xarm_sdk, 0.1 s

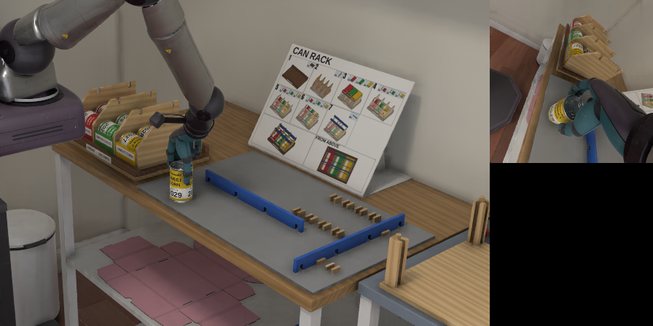R 366 -114 892, 0 0 -100, 26 96 0, 64, tips 15 7 124, 24 86 126, 7 86 125, -10 40 66, -21 40 60. Base. Camera -618 -1530 1662, 59 71 -39, 78 -63 4
arm.set_servo_cartesian([366.0, -114.3, 891.9, 179.9, -0.2, 164.8])
arm.set_gripper_position(567)
arm.move_thumb(15.4, 7.2, 124.4)
arm.move_index(24.2, 86.2, 125.9)
arm.move_middle(6.8, 86.3, 125.1)
arm.move_ring(-9.8, 39.6, 66.3)
arm.move_little(-21.4, 39.5, 59.5)
base.move(0.0, 0.0, 0.0)

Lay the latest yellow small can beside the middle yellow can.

arm.set_servo_cartesian([366.6, -114.0, 892.2, 180.0, -0.1, 164.8])
arm.set_gripper_position(545)
arm.move_thumb(15.4, 10.3, 124.4)
arm.move_index(23.7, 84.1, 125.4)
arm.move_middle(6.8, 83.4, 125.1)
arm.move_ring(-9.9, 39.7, 66.4)
arm.move_little(-20.9, 39.6, 58.9)
base.move(-0.1, 0.2, 0.0)
